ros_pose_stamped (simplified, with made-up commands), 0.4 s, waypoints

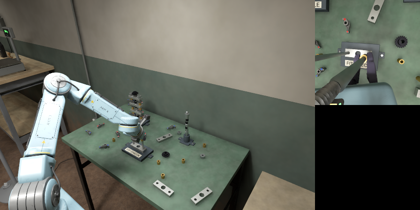R 593 55 103, 56 15 -82, 26 -97 0, 15. Base. Camera -26 -592 767, 67 58 -47, 63 -77 -5
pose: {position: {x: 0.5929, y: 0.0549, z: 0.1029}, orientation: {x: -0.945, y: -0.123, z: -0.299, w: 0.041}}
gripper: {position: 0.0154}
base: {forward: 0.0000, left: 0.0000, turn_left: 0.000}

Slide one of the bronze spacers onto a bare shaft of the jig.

pose: {position: {x: 0.5934, y: 0.0558, z: 0.0502}, orientation: {x: -0.945, y: -0.124, z: -0.300, w: 0.041}}
gripper: {position: 0.0000}
base: {forward: -0.0002, left: 0.0000, turn_left: 0.000}
